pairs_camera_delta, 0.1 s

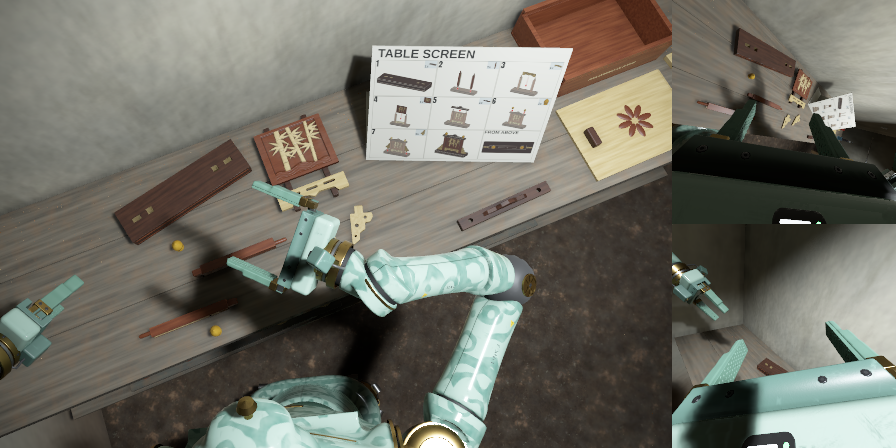R -126 3 748, -91 -38 18, 34 -92 -20, 110. L -439 118 828, 28 -46 84, 65 -56 -52, 76. Base. Camera 1212, 0 -26 -96

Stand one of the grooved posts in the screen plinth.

R: position x=+0 y=+0 z=+0 | L: position x=+7 y=+18 z=+48 rotation rx=-9.7 ry=+6.0 rz=-10.4 grip=-13 | base forward=+0 left=+0 turn_left=+0.0
